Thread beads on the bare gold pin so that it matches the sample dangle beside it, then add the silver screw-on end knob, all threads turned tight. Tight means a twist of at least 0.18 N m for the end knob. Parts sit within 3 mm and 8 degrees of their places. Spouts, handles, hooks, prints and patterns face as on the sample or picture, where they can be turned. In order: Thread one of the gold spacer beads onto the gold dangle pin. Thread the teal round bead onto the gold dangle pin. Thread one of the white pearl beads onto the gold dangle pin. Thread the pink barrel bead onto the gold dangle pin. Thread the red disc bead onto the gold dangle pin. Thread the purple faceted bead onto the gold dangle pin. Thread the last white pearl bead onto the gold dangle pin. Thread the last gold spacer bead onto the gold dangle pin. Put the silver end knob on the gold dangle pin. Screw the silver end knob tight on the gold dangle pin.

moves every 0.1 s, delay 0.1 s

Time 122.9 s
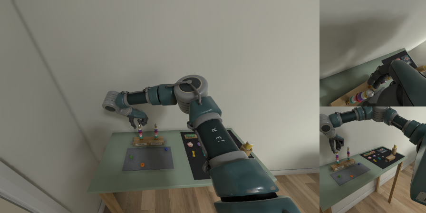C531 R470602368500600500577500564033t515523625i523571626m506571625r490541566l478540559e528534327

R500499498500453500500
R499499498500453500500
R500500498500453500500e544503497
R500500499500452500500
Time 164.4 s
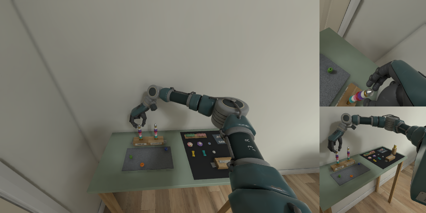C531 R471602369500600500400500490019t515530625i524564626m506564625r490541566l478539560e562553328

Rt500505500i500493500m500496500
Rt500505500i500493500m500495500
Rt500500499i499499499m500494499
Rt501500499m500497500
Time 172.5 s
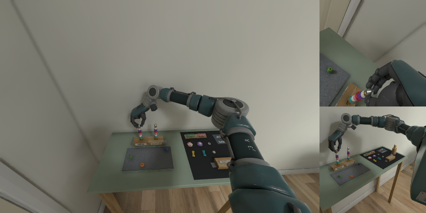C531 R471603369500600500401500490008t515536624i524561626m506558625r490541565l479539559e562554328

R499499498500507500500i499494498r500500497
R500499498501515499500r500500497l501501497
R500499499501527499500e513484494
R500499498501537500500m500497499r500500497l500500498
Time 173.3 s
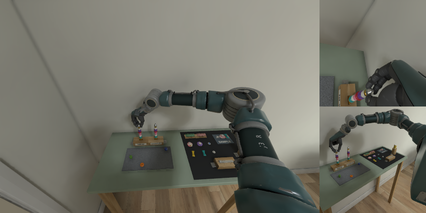C531 R471603369500600500418500558007t513537624i524560625m506557625r490541558l479540553e567543325

R498499499501541500500t503510497m500496498
R499499499501545500500i498493498r499501499l500501499
R499499499501547500500
R498499499500548500500r499501499l500501499e461491506
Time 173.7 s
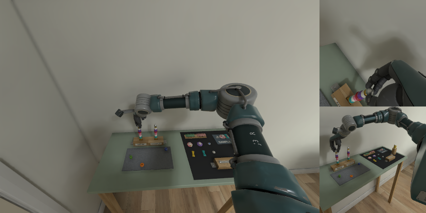C531 R470603368500600500466500594006t513537624i524560625m506557624r490542556l478541551e561540327

R498499498500548500500
R499499498500549499500
R499499498500549499500e453497502
R499499499500548500500
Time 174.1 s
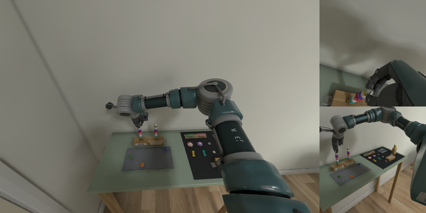C531 R470603368500600500534500594006t513537624i524560626m506557624r490542556l478542551e545538329

R499498498501547500500e457503499
R500500498500545499500e460505497
R499499498500538499500e465504496
R499499498500527500500e474501496
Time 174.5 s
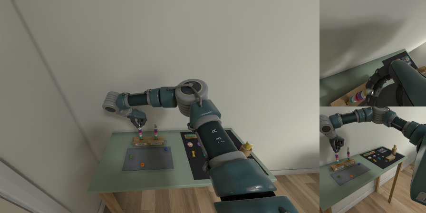C531 R470603369500600500585500553006t513537624i524560626m506557624r490542556l478542551e527538328

R499499499500516500500e483496495
R500499499500507500500
hold
hold
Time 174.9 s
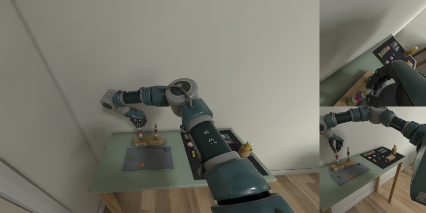C531 R470603368500600500594500535006t513537624i524560626m506557624r490542556l478542551e520537327

Rt503508497m500498499r500501500
Rt501504499i499497499m500499500
Rt500499500i500501500m500501500r500499500
Rt500499500m500501500r500499500
Rt500498500i500502500m500502500
Rt500498500i500502500m500503500
Rt500495500i500505500m500505500l500500501
Rt501493500i500506500m500507500r500500503l500499503
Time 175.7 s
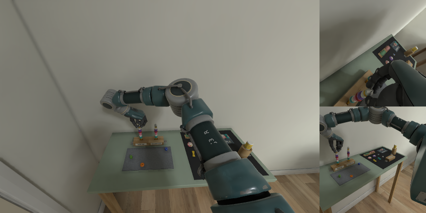C531 R470603369500600500594500535012t513534624i524563626m506560625r490542556l478542551e520537327

Ri500503499r500499504l501497504
Rt502496500r500498508l500499504
Ri500499500r500499506l501499502
R500499498500495500500l501500502
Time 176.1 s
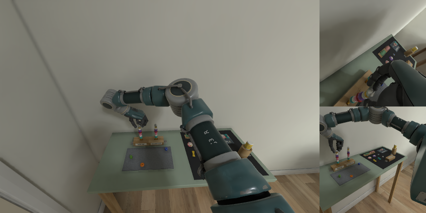C531 R470603369500600500594500535024t514528624i524567625m506566625r490540562l478540555e520537327

R500499498500489500500r500500502l501500502
R500499499500478500500r500500502l500500502
R500499499500467500500l500500502
R500499499500458500500l500500502e533489501
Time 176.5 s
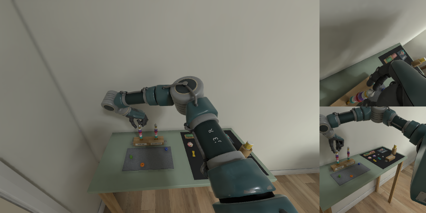C531 R470603369500600500583500555024t515527624i524566626m506566625r490540565l478540557e524536327

R501500498500454500500
R500499498500453500500l500500502e541493499
R500500499500453500500
R500500499500453500500e545501497
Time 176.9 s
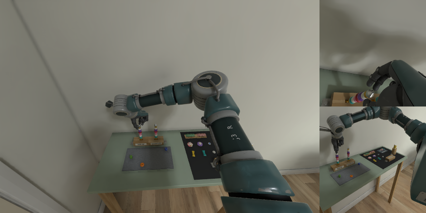C531 R470603368501600500531500595024t515527624i524566626m506566625r490540566l478539559e539531327

R501500499499453501500
R501499499499453501500
R501500499500453500500e537512495
R500500500500455500500
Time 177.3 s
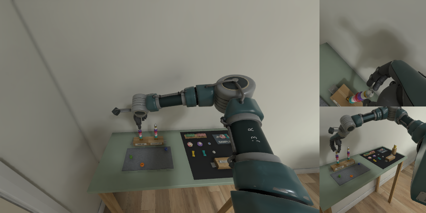C531 R470603368500600500464500593024t515527624i524566626m506566625r490540566l478539560e557534326

R500499500500459501500
R500499500499462501500
R500500500500463500500
R499500500500463500500
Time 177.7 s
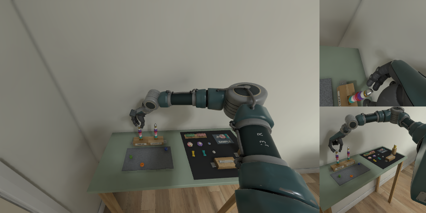C531 R470602368500600500418500557024t515527624i524566626m506566625r490540566l478539560e566539325

R500500499500462500500e499532506
R501500499500460500500
R501500499500466500500
R499499498500476501500
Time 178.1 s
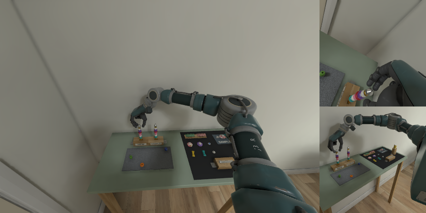C531 R471603369500600500400500506024t515527624i524566626m506566625r490540566l478539560e566551327

R499499498500487500500
hold
hold
Rt500501500i500498500
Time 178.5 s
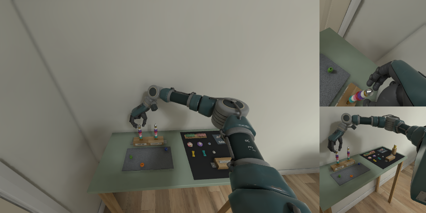C531 R471603369500600500401500490024t515527624i524566626m506566625r490540566l478539560e562554328

Rt500504500i500494500m501496500
hold
Rt500504500i500494499
Rt500504500i500494499m500496500
Rt500504500i500494500m500496500
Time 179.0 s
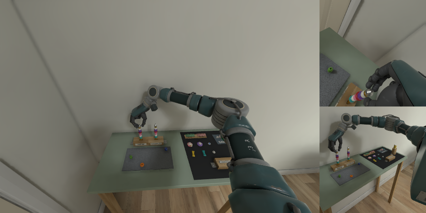C531 R471603369500600500401500490016t515531624i524561626m507563625r490540566l478539560e562554328

Rt500504500i500498500m500496500
Rt500499500i499501500m500496500
Rm500496501
Rt500502500i499498500m499500500
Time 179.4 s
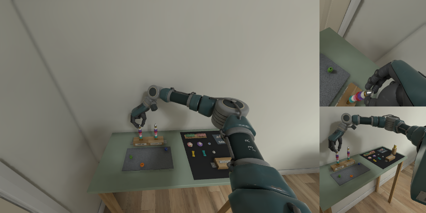C531 R471603369500600500401500490010t515533625i524558626m507559625r490540566l478539560e562554328

Rt501508498i499496499m499500499l501500499
Rt501511497i499495498m500499498r500500497l501500497
Rt501507498i500496499m500499499
Ri499495499m500498499r500500497
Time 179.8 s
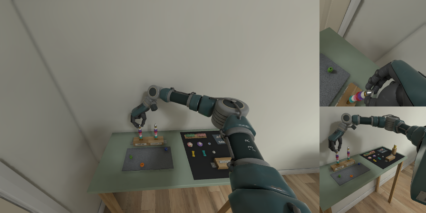C531 R471603369500600500401500490009t515534624i524558626m506558625r490540565l479539559e562554328

Rt501507499i499494499m500497499r500500497l500500498
Rt501508498i499494498l500500498
Rr500500497l501501498
Rm500497499r500500497l501501498
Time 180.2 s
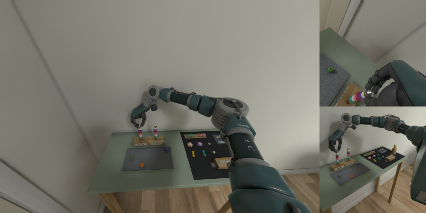C531 R471603369500600500401500490008t515535625i524558626m506558625r490540561l479540556e562554328

R499500498500504500500t501509497l501501498
R499500498500511500500i498494498r500501497l500500498e507494497
R500499498500522500500l500500498
R500499499501533500500m499496498
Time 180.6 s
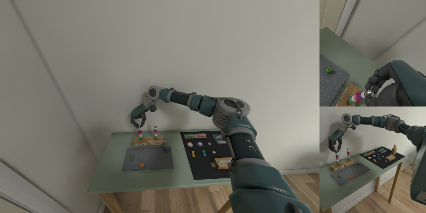C531 R471603369500600500400500497008t514535624i524558626m506558625r490540559l479541553e563553328

R500500498501538500500t502509497r500501499l500501499
R499499498500539500500l500501499e503475495
R498499498500539500500t503510497i499493498r500501499
R498500498500539500500t503511497r499501499e493488500
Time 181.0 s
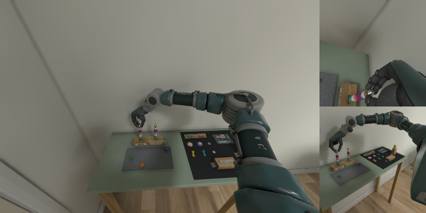C531 R471603369500600500411500546007t514535624i524558626m506557625r490542557l478541552e568544325

R499499498500540500500
R499499499501543500500r500501499
R498499499501546500500
R498499498501548500500
